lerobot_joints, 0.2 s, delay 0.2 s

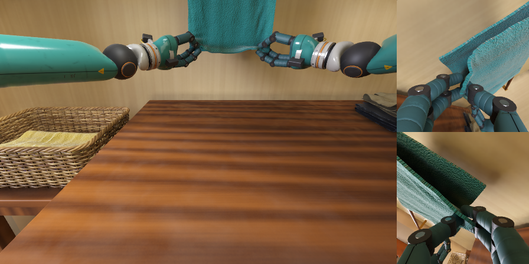R joints 84 58 -68 61 -140 -29 8, 786 -191 964, 74 66 11, 45 -36 -82, 0, tips 0 -7 147, 12 5 147, -12 7 148. L joints 82 37 -52 64 -140 -11 -9, 781 11 965, 73 -67 13, -46 -33 82, 0, tips 0 5 146, 12 -8 147, -12 -5 147. Torso joints 397. Base. Head 0 24. Camera 190 0 957, 91 0 -41, 0 -100 0
{"right_j1.pos": 84.1, "right_j2.pos": 58.1, "right_j3.pos": -67.7, "right_j4.pos": 61.3, "right_j5.pos": -139.9, "right_j6.pos": -29.3, "right_j7.pos": 8.0, "right_grip.pos": 0, "right_thumb_x.pos": 0.0, "right_thumb_y.pos": -6.8, "right_thumb_z.pos": 146.6, "right_index_x.pos": 11.5, "right_index_y.pos": 4.5, "right_index_z.pos": 147.2, "right_middle_x.pos": -11.5, "right_middle_y.pos": 6.8, "right_middle_z.pos": 148.4, "left_j1.pos": 81.7, "left_j2.pos": 37.4, "left_j3.pos": -51.6, "left_j4.pos": 63.6, "left_j5.pos": -140.2, "left_j6.pos": -11.4, "left_j7.pos": -9.4, "left_grip.pos": 0, "left_thumb_x.pos": 0.0, "left_thumb_y.pos": 4.5, "left_thumb_z.pos": 145.9, "left_index_x.pos": 11.5, "left_index_y.pos": -8.5, "left_index_z.pos": 147.5, "left_middle_x.pos": -11.5, "left_middle_y.pos": -5.1, "left_middle_z.pos": 146.6, "t1.pos": 397.0, "forward.pos": 0.0, "left.pos": 0.0, "turn_left.pos": 0.0, "pan.pos": 0.1, "tilt.pos": 24.0}

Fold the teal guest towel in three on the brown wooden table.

{"right_j1.pos": 78.9, "right_j2.pos": 64.8, "right_j3.pos": -62.2, "right_j4.pos": 76.8, "right_j5.pos": -133.3, "right_j6.pos": -19.0, "right_j7.pos": 6.1, "right_grip.pos": 0, "right_thumb_x.pos": 0.0, "right_thumb_y.pos": 21.6, "right_thumb_z.pos": 129.0, "right_index_x.pos": 11.5, "right_index_y.pos": -16.6, "right_index_z.pos": 135.7, "right_middle_x.pos": -11.5, "right_middle_y.pos": -18.2, "right_middle_z.pos": 135.4, "left_j1.pos": 74.3, "left_j2.pos": 38.5, "left_j3.pos": -42.4, "left_j4.pos": 76.5, "left_j5.pos": -138.1, "left_j6.pos": -1.4, "left_j7.pos": -12.3, "left_grip.pos": 0, "left_thumb_x.pos": 0.0, "left_thumb_y.pos": -21.9, "left_thumb_z.pos": 128.8, "left_index_x.pos": 11.5, "left_index_y.pos": 14.2, "left_index_z.pos": 135.9, "left_middle_x.pos": -11.5, "left_middle_y.pos": 14.8, "left_middle_z.pos": 135.4, "t1.pos": 397.0, "forward.pos": 0.0, "left.pos": 0.0, "turn_left.pos": 0.0, "pan.pos": 0.1, "tilt.pos": 24.0}
